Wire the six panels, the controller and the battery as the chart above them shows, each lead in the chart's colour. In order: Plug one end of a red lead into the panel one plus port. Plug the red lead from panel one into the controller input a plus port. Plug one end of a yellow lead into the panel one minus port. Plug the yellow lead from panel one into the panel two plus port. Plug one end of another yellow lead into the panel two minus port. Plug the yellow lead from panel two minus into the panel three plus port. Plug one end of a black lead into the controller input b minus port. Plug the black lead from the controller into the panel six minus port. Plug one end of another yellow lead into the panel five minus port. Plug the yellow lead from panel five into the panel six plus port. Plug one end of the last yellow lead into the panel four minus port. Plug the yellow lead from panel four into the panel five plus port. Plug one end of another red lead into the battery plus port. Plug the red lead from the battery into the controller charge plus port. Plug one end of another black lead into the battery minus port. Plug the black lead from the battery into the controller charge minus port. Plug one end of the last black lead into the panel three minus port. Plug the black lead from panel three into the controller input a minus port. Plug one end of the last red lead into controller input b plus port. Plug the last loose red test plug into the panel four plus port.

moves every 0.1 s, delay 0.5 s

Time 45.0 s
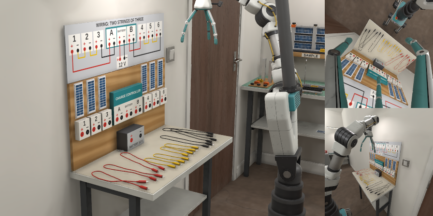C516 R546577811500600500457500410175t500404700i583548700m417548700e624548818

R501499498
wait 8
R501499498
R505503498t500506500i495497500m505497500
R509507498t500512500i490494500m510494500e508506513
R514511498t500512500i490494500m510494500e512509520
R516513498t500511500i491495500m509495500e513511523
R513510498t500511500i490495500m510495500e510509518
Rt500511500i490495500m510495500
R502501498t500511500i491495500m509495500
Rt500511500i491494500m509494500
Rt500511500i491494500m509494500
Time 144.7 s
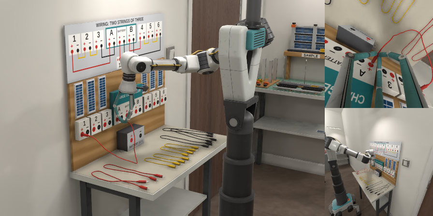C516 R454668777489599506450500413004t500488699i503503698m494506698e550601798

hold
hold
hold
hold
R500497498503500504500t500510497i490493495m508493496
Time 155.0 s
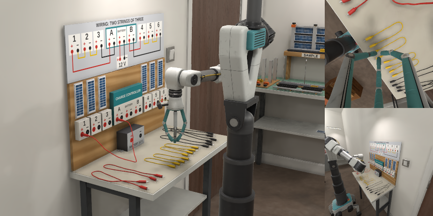C516 R513683751500600500507500600012t500487699i511506700m489506700e585610805

R500502498500502500500
hold
hold
hold
R493511496500504500500e495503497
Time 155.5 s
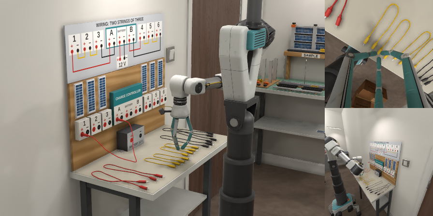C516 R517690749500600500544500590012t500487699i511506700m489506700e592616801

R485524494500508500500e490510491
R482534493500510500500e491518484
R484535494500509500500e498525478
R491528495e505524479
R497519497e508518484
R500512498e509512489
R500509500e508509491
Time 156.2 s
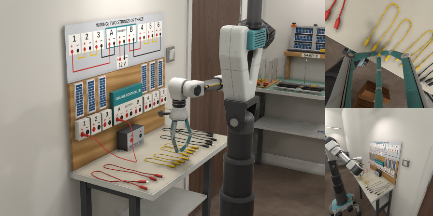C516 R515694748500600500548500588012t500487699i511506700m489506700e590618799

R500506499
Ri497499500m503498500
Ri496498500m500499500
R501500499
Ri496497500
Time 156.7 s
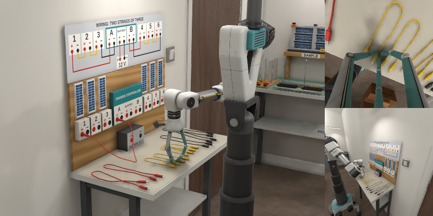C516 R511705747501600499555500584012t500487699i511506700m489506700e590627791

Ri496498500
Ri496497500
R501500498i495497500
Rt500503499i496498498m505497498
Rt500508497i491495495m510494496
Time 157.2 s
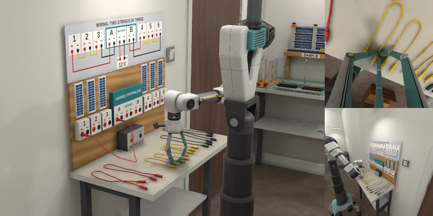C516 R511707747500600500555500584011t500487699i508505699m489507700e591629789

Rt500509497i491494495m510494496
Ri492494496m508494497
R500498499
R500497499
R500494499
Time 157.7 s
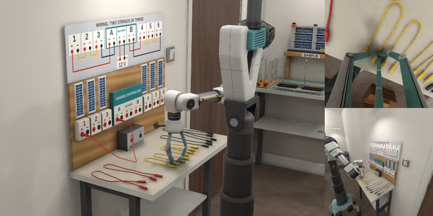C516 R511706747500600500555500584009t500486699i505503700m489507699e591629789

R500492499
R500488499
R500484499
R498478496
R495474492501498500500
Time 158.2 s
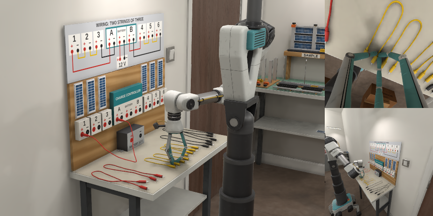C516 R511707747500600500555500584004t500488699i503503698m493505698e591629789

R490469487500493500500
R485464484500484499500e474492505
R479460483500474499500e464488507
R474458482500466499500e456484507
R470459482500461498500e451482505
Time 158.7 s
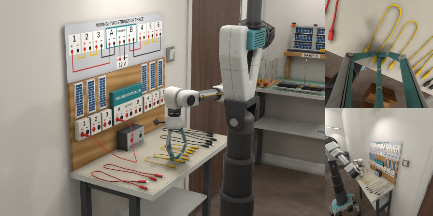C516 R511701747500600500555500584004t500488699i503503698m493505698e591628790

R467461482500458498500e449477505
R466465483500457498500e446466509
R465469485500457498500e446455513
R465472487500457498500e448452511
R464475488500457498500e453458503
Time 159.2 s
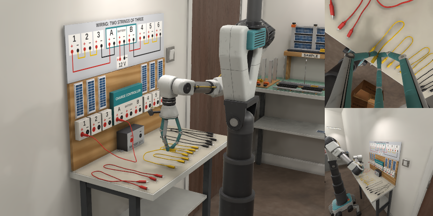C516 R504687741501600500531500595004t500488699i503503698m493505698e578625792

R464477488500456499500
R464479488500456499500
R464481489501456499500
R464482490501456499500
R464484491502456500500
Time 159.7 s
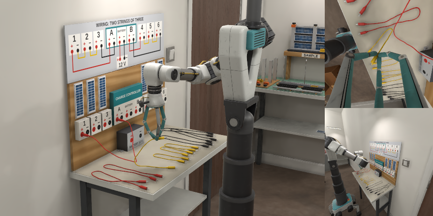C516 R489672734503600501468500595004t500488699i503503698m493505698e554610794

R464486491502456500500
R464488492502456500500
R463490493502456500500e475477487
R463492494502456500500e478478487
R463494494502456501500e480480487
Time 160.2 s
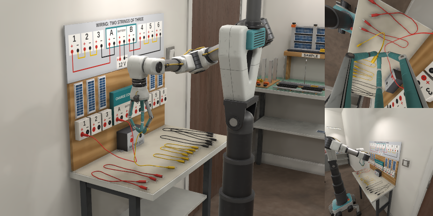C516 R473664730503600505417500556004t500488699i503503698m493505698e537598790

R463496495502456501500
R463499496501456501500
R463501498501455502500e487494487
R463505500501455502500e489498487
R465510502502459502500
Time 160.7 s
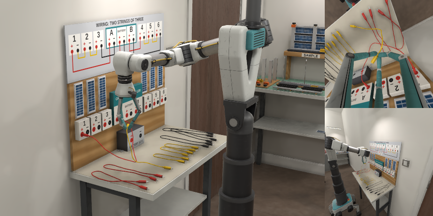C516 R457659728500600508400500494004t500488699i503503698m493505698e525589784

R467514503501465502500
R472517504501474501500
R478518505
R486515504500494501500
R493509502
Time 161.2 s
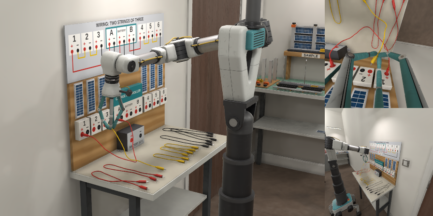C516 R441659727493599507425500434004t500488699i503503698m493505698e518584778

hold
hold
hold
R501499498501500500500
hold
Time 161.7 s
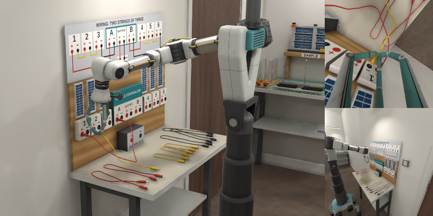C516 R429666729490599505452500412004t500488699i503503698m493505698e515585772

hold
R500498499
hold
R499499500
R497501500501502500500
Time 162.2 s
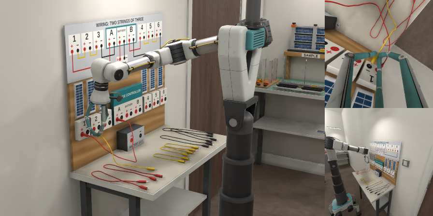C516 R428667729489599505452499412004t500488699i503503698m493505698e515585772

R496502500
R495501500501502500500
R496500501
R496499502
R496499501
R496499501
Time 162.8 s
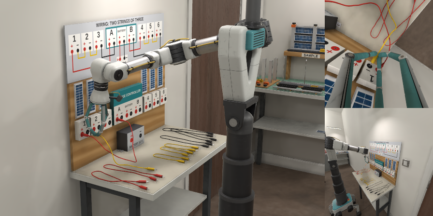C516 R427667729489599506452500413004t500488699i503503698m493505698e514585771

hold
R498498501
hold
hold
hold
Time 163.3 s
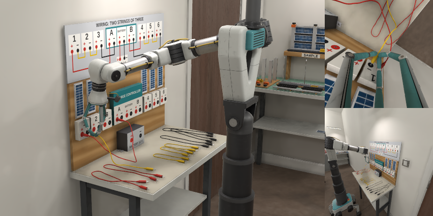C516 R426668730489599507451501413004t500488699i503503698m493505698e514585770

hold
hold
R500498499503500505500t500510497i490493496m509493496
R500497499505500509500t500515495i483489492m516489493
R500496499506500512500t500517494i481488491m518488491
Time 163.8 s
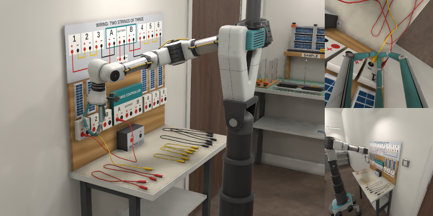C516 R425668731489599507451501413003t500488699i503503698m493505698e513585769

R499495500506500511500i481488490m518488491
R497496502505500509500t500517494m518488491
R495497502504500506500t500512496i486491493m512491494
R498499500t500506498i493495497m505495497
R502499498t500505499i494496498m504496498
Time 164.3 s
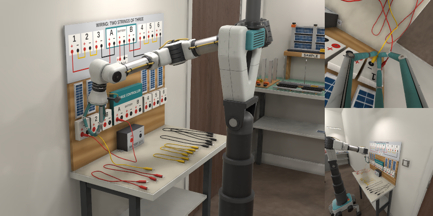C516 R425668731485598509451501413002t500488699i502502698m494505698e514586771

R503499498501500502500t500503500i497498499m502497499
R503500498502500504500t500500501i503501500m499500500e503499505
R504500498505500509500t500499501i508504501m496502501
R504501497509500514500t500498500
R506504496513500522500m497501501
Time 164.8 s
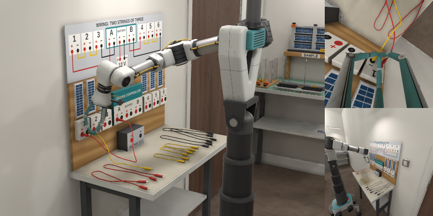C516 R424666731474595515450501413001t500490698i503502698m495505698e516587773

R508505496517501528500
R509507495519501533500
R509507494520501534500
R508508494520500535500e507534484
R506509495521500535500e505534477
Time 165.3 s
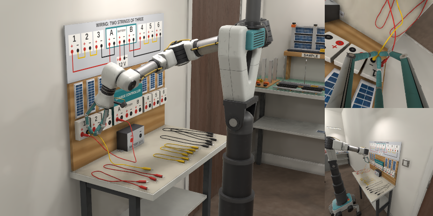C516 R424666731466592520450501413009t500489699i509505699m491506699e518587776

R505510496521500535500e503535471
R504509496520500534500e507541466
R503507497517500530500e512542468
R503505497514500523500e515538473
R501503498509500514500e512526482
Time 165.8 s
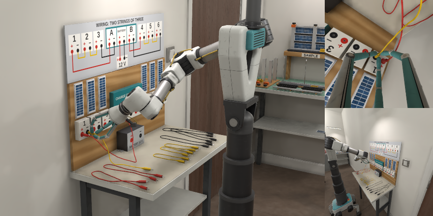C516 R425668732431559542448501414012t500487699i510506699m489506699e523600774

Rt500502500i498499500m502499500
R499499500t500504500i496498500m504498500e505506498
Re503503501
Rt500504500i495497500m504498500
Rt500499500i500499500m504498500
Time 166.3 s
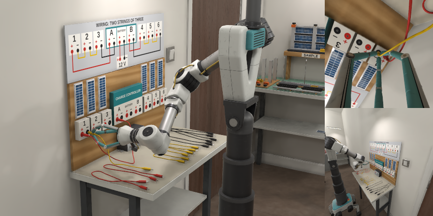C516 R426668732415510552447500415012t500487699i510506699m489506699e526616761

Rt500501500i499499499m501500500
Rt500508497i490494495m509495496
Ri489494496
Ri489493496m509495496
R499498499t500508497i488492495m510494496
